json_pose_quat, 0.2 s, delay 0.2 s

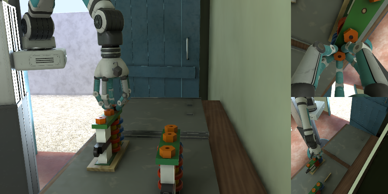R 316 -520 152, 0 0 -100, -62 79 0, 25, tips 0 -20 146, 19 -6 146, 13 17 147, -12 17 147, -19 -7 146. Base. Camera 213 -1340 358, 24 95 -22, 97 -25 -3
{"arm": {"position": [0.316, -0.520, 0.152], "rotation": [0.000, 0.327, -0.945, -0.002], "gripper": 0.025, "thumb": [0.000, -0.020, 0.146], "index": [0.019, -0.006, 0.146], "middle": [0.013, 0.017, 0.147], "ring": [-0.012, 0.017, 0.147], "little": [-0.019, -0.007, 0.146]}, "base": [0.000, 0.000, 0.000]}

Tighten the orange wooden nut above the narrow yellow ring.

{"arm": {"position": [0.316, -0.519, 0.155], "rotation": [0.000, 0.406, -0.914, -0.001], "gripper": 0.030, "thumb": [0.000, -0.022, 0.146], "index": [0.022, -0.007, 0.146], "middle": [0.015, 0.019, 0.147], "ring": [-0.014, 0.019, 0.146], "little": [-0.021, -0.007, 0.146]}}
